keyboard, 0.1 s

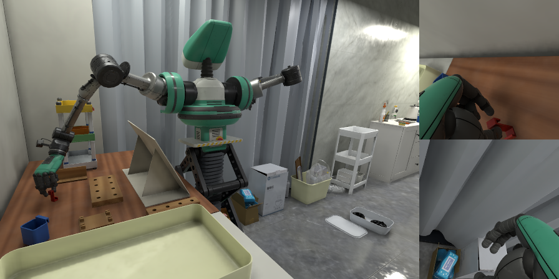R 301 183 1704, 0 100 1, -11 -1 99, 36, tips 15 21 124, 24 73 126, 6 73 126, -10 40 66, -21 39 60. L -590 432 791, 12 99 -3, 17 1 99, 9, tips 15 -30 125, 15 -64 126, 6 -44 74, -10 -40 66, -22 -39 59. Base. Camera 479, 1 25 97, 100 -4 0

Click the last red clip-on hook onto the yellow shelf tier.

R> x1 L> f1 i1 j1 x1
